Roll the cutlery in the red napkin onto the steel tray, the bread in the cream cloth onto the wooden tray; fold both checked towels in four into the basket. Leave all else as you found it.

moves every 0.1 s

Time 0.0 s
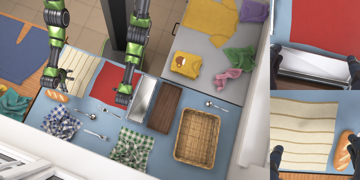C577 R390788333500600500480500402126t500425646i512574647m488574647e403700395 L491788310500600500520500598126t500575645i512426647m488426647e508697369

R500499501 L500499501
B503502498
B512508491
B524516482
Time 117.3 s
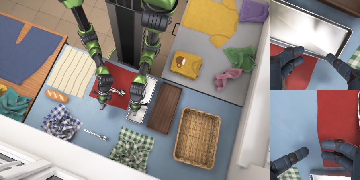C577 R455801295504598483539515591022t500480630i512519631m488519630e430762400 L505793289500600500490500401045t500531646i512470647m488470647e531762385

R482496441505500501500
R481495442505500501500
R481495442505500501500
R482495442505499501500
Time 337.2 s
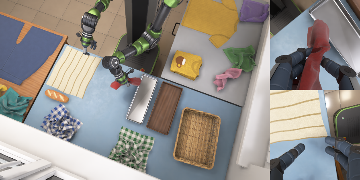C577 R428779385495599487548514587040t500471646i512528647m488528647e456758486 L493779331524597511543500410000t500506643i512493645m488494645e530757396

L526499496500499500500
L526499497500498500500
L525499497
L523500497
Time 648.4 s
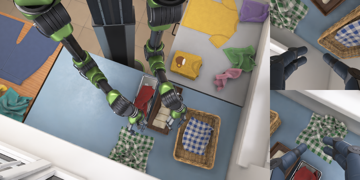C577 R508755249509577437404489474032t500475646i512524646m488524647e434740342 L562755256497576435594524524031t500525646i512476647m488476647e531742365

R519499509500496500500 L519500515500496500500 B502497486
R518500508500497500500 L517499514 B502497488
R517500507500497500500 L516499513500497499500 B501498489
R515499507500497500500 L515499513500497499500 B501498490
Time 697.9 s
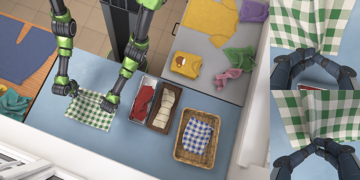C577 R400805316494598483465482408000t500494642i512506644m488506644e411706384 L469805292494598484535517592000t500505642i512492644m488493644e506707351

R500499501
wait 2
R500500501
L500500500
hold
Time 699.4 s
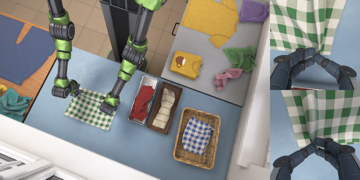C577 R401807319498600495464495407000t500494642i512506644m488506644e410704378 L470807295498600495535505593000t500505641i512492644m488493644e503706346

R504506512511500496500 L504506512511500496500
R503506509509500497500 L504507510509500497500
R502507506505500498500 L503507506
R501507503 L501507502502500499500
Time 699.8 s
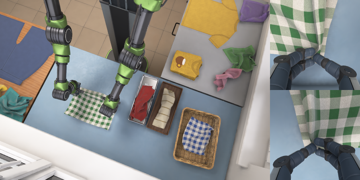C577 R402809322501600504464504407000t500494642i512507644m488506644e408701370 L471809298501600504535496593000t500505641i512492644m488493644e500702340

R500508501 L500507500
R499508500499500500500 L499507499499500500500
R499506499 L500507500
R500505501 L500505500498500501500t500488494m500510496
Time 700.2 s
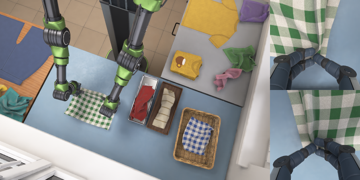C577 R402812321501600503464504407000t500494642i512506644m488506644e407698365 L471812298502600504535496593000t500505641i512492644m488493644e497700336

R501502502499500501500t500509496i500493497m500493497 L501503502t500493497i500508498m500507498
R502501504499500501500t500498501i500502501m500502501 L502501504t500503502i500500501m500498501
R502499505t500491503i500507502m500507502 L502500505t500510504i500494502m500493502
R502499506498500500500t500489503i500509502m500510502 L502499505499500500500t500512504i500492502m500490502
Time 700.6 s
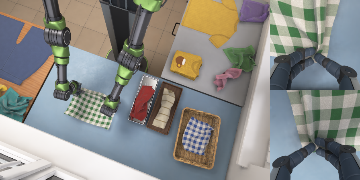C577 R402813322501600503464503407003t500490644i512510645m488510645e407698366 L471812298501600503535497593003t500510644i512490646m488490646e498701337

R502499505t500488503i500510502m500510502 L502499505t500512503i500491502m500490502
R502499506t500494501i500506501m500506501 L502499505499500500500t500506501i500495501m500495501
R501499504499500501500t500495500i500505500m500505500 L502499505t500505500i500495500m500495500
R502499505499500501500t500496500i500504500m500504500 L502499505498500501500
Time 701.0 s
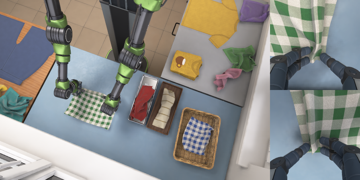C577 R402813323501600501464502407019t500481645i512517647m488517647e408701371 L472813300501600502535498593018t500518646i512483647m488483647e500703340

R502499505t500496500i500505500m500505500 L501499505t500504500i500495500m500495500
R502499505t500496500i500504500m500504500 L502499506m500497500
R502499506499500500500i500503500m500503500 L502499505t500504500i500496500m500496500
R502499506 L502499506
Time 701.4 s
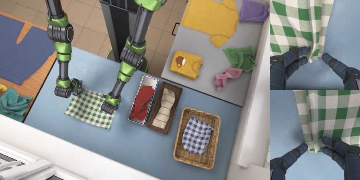C577 R403813325500600501464501407028t500477645i512522647m488522647e409702374 L472812301500600500535500594027t500522646i512479647m488479647e501704343

R502499507 L503499507
R503498507499500500500t500499500i500501500m500501500 L503499507499500500500
R503495507498500501500 L502495506498500501500
R503489506497500501500t500499500i500501500m500501500 L502489506497500501500t500501500i500499500m500499500
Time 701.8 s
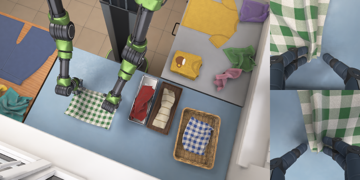C577 R404812326500600499464499407030t500476645i512523647m488523647e410704378 L473812303500600499535501594031t500524646i512477647m488477647e503706346

R502481505495500502500i500501500 L502481505495500502500
R501474504493500503500t500499500i500502500m500501500 L501475504493500503500t500501500i500498500
R501470503491500503500t500499500m500501500 L501470503491500503500i500499500m500499500
R501469503491500503500t500499500m500501500 L501469502491500503500t500501500i500499500
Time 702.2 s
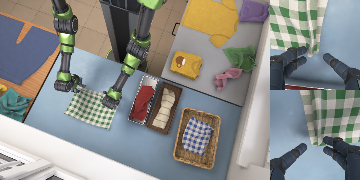C577 R404804327497600492464491407033t500475645i512525647m488524647e412708390 L473804303497600492535509593033t500525646i512476647m488476647e509709356

R501473502492500503500t500499500m500501500 L501472502492500503500
R500478502494500503500 L501478502494500502500
R500486501 L501486501
R500492501
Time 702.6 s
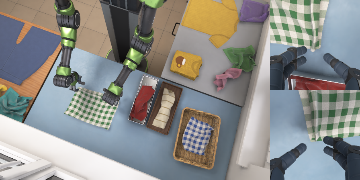C577 R404798327494599486465485408034t500474645i512525647m488525647e414710399 L473798304495599486535515592034t500526646i512475647m488475647e513710363

hold
hold
L500499501
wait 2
R500499500499501499500 L500499501499502500500
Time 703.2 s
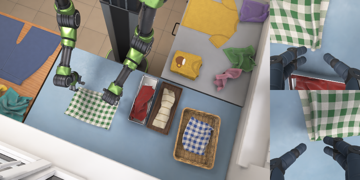C577 R404797327494599485465484408034t500474645i512525647m488525647e414710399 L473797303495599485535515592034t500526646i512475647m488475647e514710364

R501498498498504499500 L500499500499505500500
R502495495497508499500 L500498500499509499500
R503493492495513498500 L499498499499513498500
R504491490494517497500 L499497498499517498500
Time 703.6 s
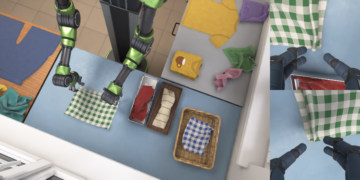C577 R404796326494598483458482411034t500474645i512525647m488525647e414710400 L473797303495599485542516589034t500526646i512475647m488475647e514710364

R504489488492520496500 L499496498499521497500
R505488487492522496500 L499495498498523497500
R505488486491523496500 L499495498498524497500
R505488486491523496500 L499496498498524497500
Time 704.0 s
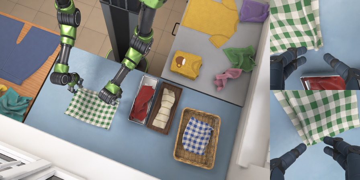C577 R405794322494597477441478422034t500474645i512525647m488525647e414710403 L473796302494599485560516579034t500526646i512475647m488475647e513710364

R505488486491523496500 L499496498498523496500
R505488487491523496500 L499496497498523496500
R505488486491523496500 L499496497498523496500
R505488486492523496500 L499496497498524497500
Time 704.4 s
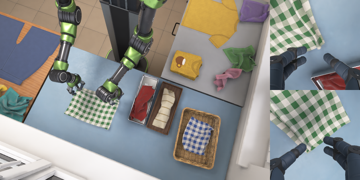C577 R407790317491595470423474442034t500474645i512525647m488525647e415711406 L472795301494599484578514561034t500526646i512475647m488475647e512710364

R505489486493523495500 L499497498499524497500
R505491485495522493500 L499498498500523497500
R505493484497521491500 L499499497501522497500
R504495483498520489500 L499500497502521497500
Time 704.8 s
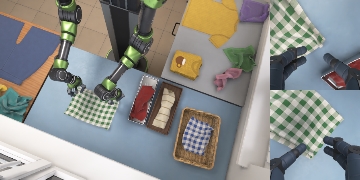C577 R408787312488593466409477467034t500474645i512525647m488525647e415711407 L472794300493599486593512536034t500526646i512475647m488475647e512710365

R504496483499519488500 L499501497502521497500
R504497483500519488500 L499501497503520497500
R504496483500519488500 L499501497503520497500
R504496483500519487500 L499501497503520496500
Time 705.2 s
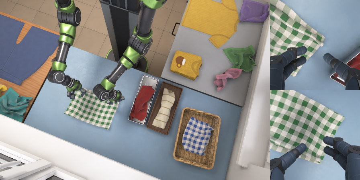C577 R409786307493594468402487484034t500474645i512525647m488525647e414711404 L471795299493599490598508517034t500526646i512475647m488475647e511710364

R504497484500519487500 L499502497503521496500
R504497484500519487500 L499502497503521497500
R504497484500519487500 L499502496503521497500
R504497483500519487500 L499501496503520497500
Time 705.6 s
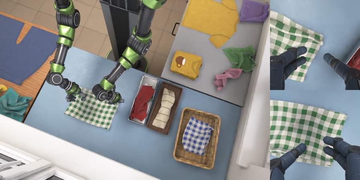C577 R411785301500595469400503508034t500474645i512525647m488525647e413710400 L471795298496600495600504492034t500526646i512475647m488475647e510710363

R504497484501519487500 L499501496503520497500
R504497484501518488500 L499501497503519497500
R503497486500516490500 L499501498503517497500
R503498490500513492500 L499501499502513498500
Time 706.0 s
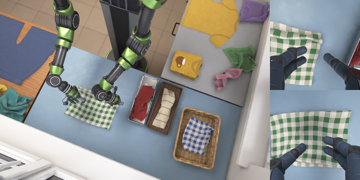C577 R412784295507595469405516527034t500474645i512525647m488525647e413710398 L470796297498600499596501472034t500526646i512475647m488475647e509710362

R502499494500509494500 L500501499501509499500
R502499497
hold
L501499501500501500500
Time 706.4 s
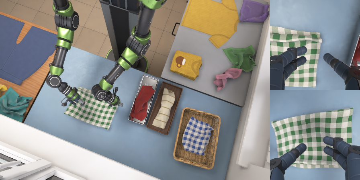C577 R413784294509595469408520535034t500474645i512525647m488525647e412710397 L470796296499600500594501465034t500526646i512475647m488475647e509710362

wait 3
R500499501
hold
R500498501
hold
hold
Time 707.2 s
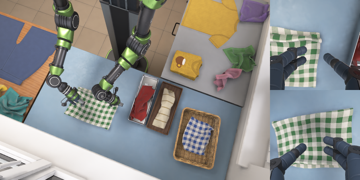C577 R413784293509595469408520535034t500474645i512525647m488525647e412710397 L470796296499600501593501464034t500526646i512475647m488475647e509710362

hold
L500500501
R500499501 L499500501 B500500501
R499500502 L498500501 B500500502
R497500503500501500500 L497499501500501500500 B500500504
R495500504500502500500 L495499501 B500500505
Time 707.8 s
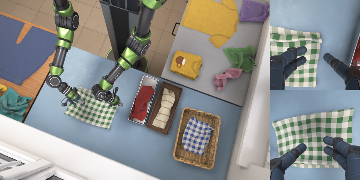C577 R413784293509595469408520534034t500474645i512525647m488525647e412710397 L471796296499600500594501465034t500526646i512475647m488475647e509710362

R493499505 L494499502500502500500 B501500507
R492499506500502500500 L492500502500502500500 B501500509
R490499507500503500500 L490500502500503500500 B500500510
R489500508500503500500 L488500501500503500500 B500500511
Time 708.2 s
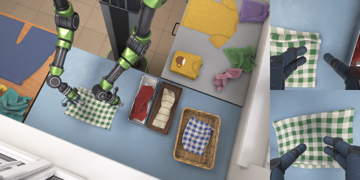C577 R413784293510595469408521534034t500474645i512525647m488525647e413710397 L471796296500600501594501465034t500526646i512475647m488475647e509709362

R487499509500504500500 L487499502500504500500 B501500513
R486499510499504500500 L486499502500504500500 B501500515
R484499510500504500500 L484499502500504500500 B501500516
R483500512500504501500 L483499503500504500500 B501501516
